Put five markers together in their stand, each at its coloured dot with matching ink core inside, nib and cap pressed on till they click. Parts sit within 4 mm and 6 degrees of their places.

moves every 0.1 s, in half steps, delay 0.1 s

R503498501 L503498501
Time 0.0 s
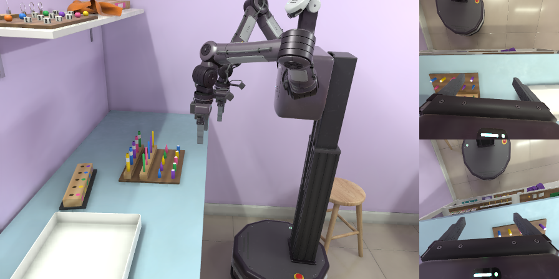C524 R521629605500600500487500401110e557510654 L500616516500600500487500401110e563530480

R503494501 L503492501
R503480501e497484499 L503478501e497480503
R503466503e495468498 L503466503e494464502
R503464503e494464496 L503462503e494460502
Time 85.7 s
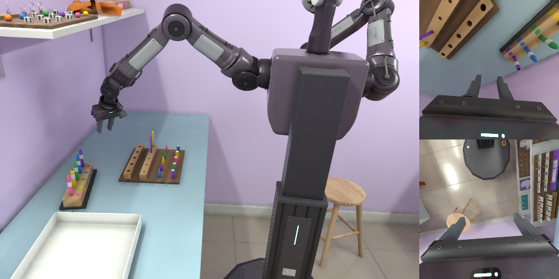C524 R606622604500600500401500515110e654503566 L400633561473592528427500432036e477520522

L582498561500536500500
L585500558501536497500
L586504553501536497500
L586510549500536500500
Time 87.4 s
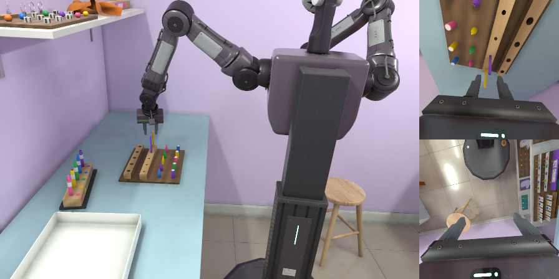C524 R606622604500600500401500515110e654503566 L442646587494592538401500485036e477518531

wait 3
L502498495
hold
L501496497
hold
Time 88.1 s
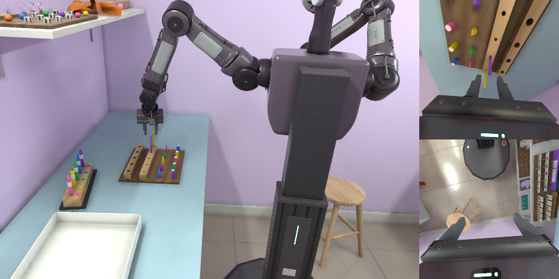C524 R606622604500600500401500515110e654503566 L442646587494592538401500485036e477518531

L501500497500500500482
L501510497
L501520497
L501522497
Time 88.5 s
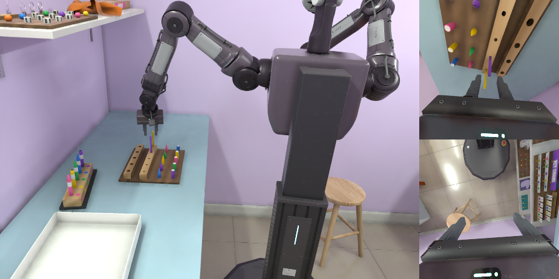C524 R606622604500600500401500515110e654503566 L442648587494592538401500485030e477519531

L501518497
L503510497
hold
hold
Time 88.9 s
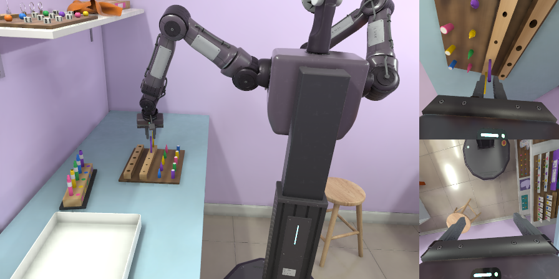C524 R606622604500600500401500515110e654503566 L442652587494592538401500485018e475522532

L501498497500500500489
hold
hold
hold
hold
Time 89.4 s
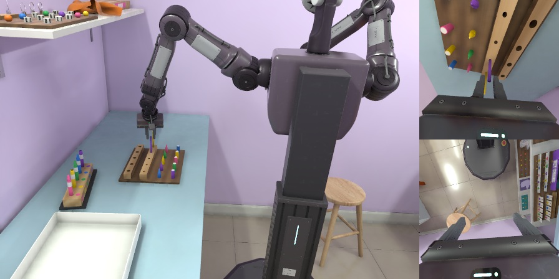C524 R606622604500600500401500515110e654503566 L442652587494592538401500485017e475522532

hold
hold
hold
L501496497500500500497
L501486497
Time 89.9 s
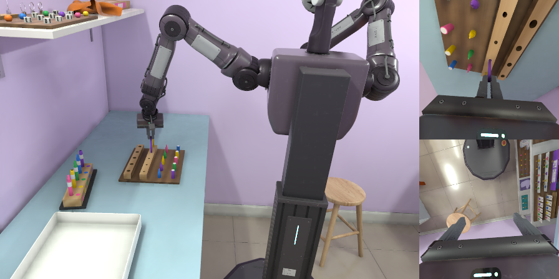C524 R606622604500600500401500515110e654503566 L442651587494592538401500485006e475522532

L501474497501498502500
L501458497
L501442497500496500500
L487428494500490500500
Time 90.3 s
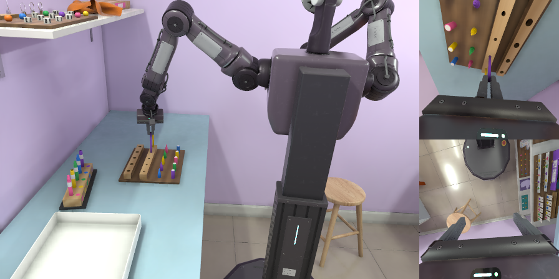C524 R606622604500600500401500515110e654503566 L442645586493592538401499484007e477518530

L471422491500484500500e535462484
L448426484500476500500e528472488
L431434477502470499500e519484487
L422442469501468497500
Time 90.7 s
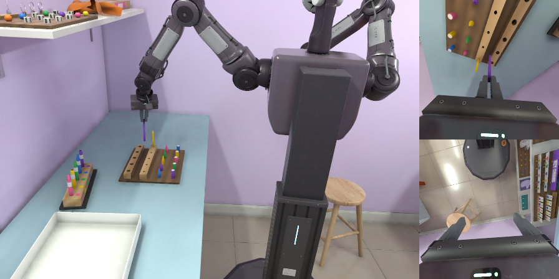C524 R606622604500600500401500515110e654503566 L433628584487592537405499469007e485509526

L418450463500466500500
L418456458500464500500
L418458452500464500500
L423462446500464500500
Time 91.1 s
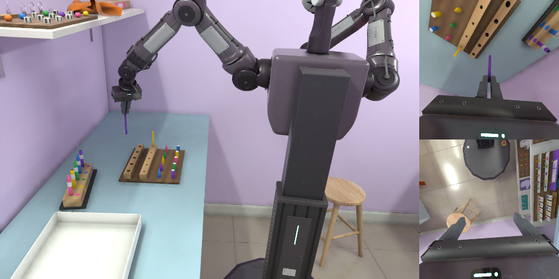C524 R606622604500600500401500515110e654503566 L414618576479592532417500445007e487509523

L425466441501464502500
L427470434501464502500
L431476428500464500500e486514503
L434486425500464500500e482518504
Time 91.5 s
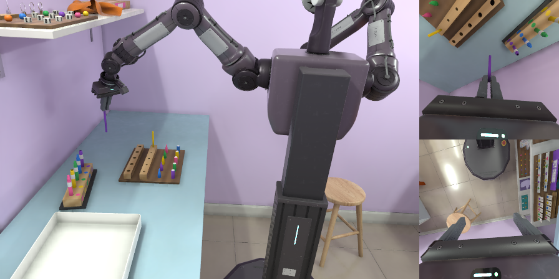C524 R606622604500600500401500515110e655503566 L397611562471592525435501424007e485511521

L441498425500466500500
L458518438500470500500
L474532454498478501500
L487530475499488503500
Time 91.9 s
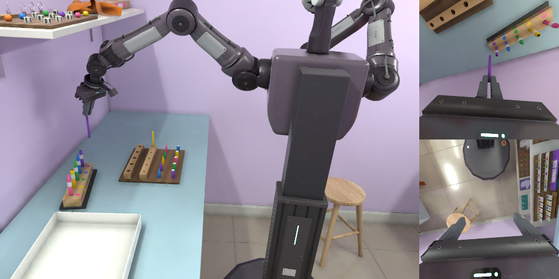C524 R606622604500600500401500515110e655503566 L386613548466592518456501410007e481516520

L497520492501494502500
L503510497500496500500
L503504497500496500500
hold
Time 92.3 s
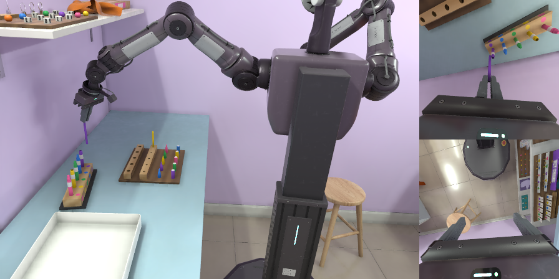C524 R606622604500600500401500515110e655503566 L384617546465592515461500408007e479519520

L501500497500498500500
hold
hold
hold
L493500498
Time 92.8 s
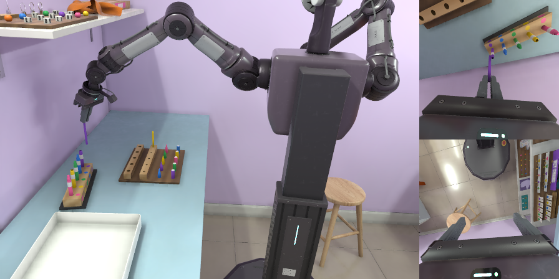C524 R606622604500600500401500515110e655503566 L384618546465592515462500408007e479519520

L482502498
L476506498
L473508496
L482512496
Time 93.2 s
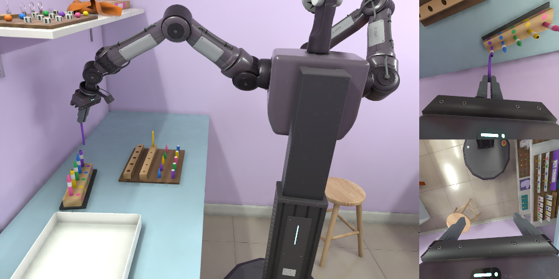C524 R606622604500600500401500515110e655503566 L380619545465592515462500408007e476522521

L490514497
L497516497
L499520498
L499520498
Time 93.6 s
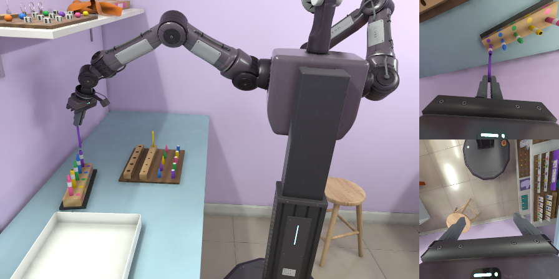C524 R606622604500600500401500515110e655503566 L377622545465592515462500408007e474526522

L501520497
L503512497
L503502497
hold
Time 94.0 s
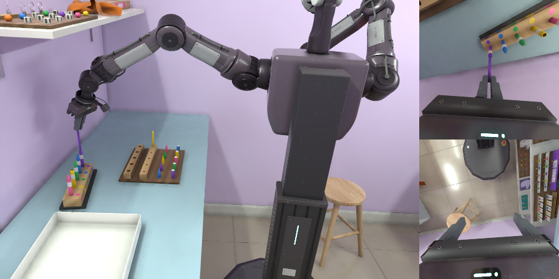C524 R606622604500600500401500515110e655503566 L377627545465592515462500408007e472528522

hold
L501520497
L501544497
L502562499e481536513
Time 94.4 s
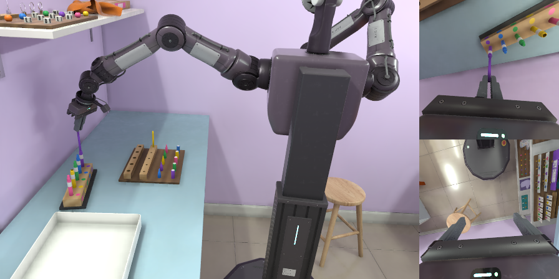C524 R606622604500600500401500515110e655503566 L377628545465592515462500408007e472529522

L499568498e480542515
L501564497e481544513
L504554499501498502506
L503538497
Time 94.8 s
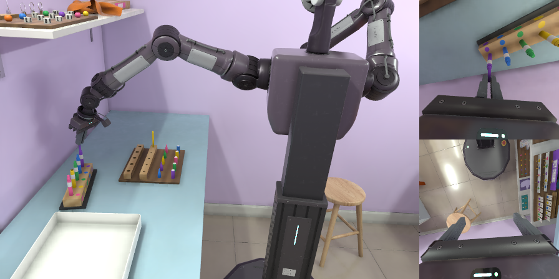C524 R606622604500600500401500515110e655503566 L377643545465592515462501408007e468538524

L504524499500500500512
hold
hold
L501498497
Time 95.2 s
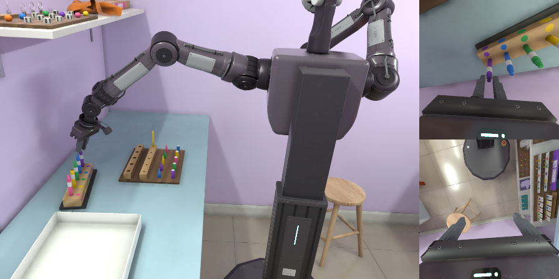C524 R606622604500600500401500515110e655503566 L377650545465592515462500407019e466542525

L501498497500500500518
L503490497
L504478499
L510460503500504500500
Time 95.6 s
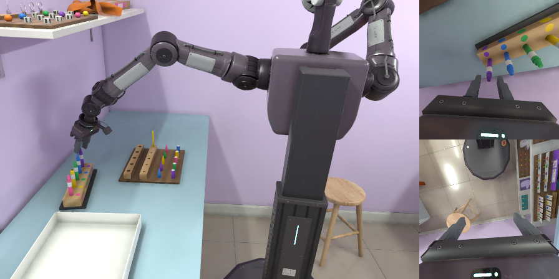C524 R606622604500600500401500515110e655503566 L377649545465592515462500407037e467541525

L519448513500508500500
L539446529500516500500
L560452547500526500500
L572462556500532500500
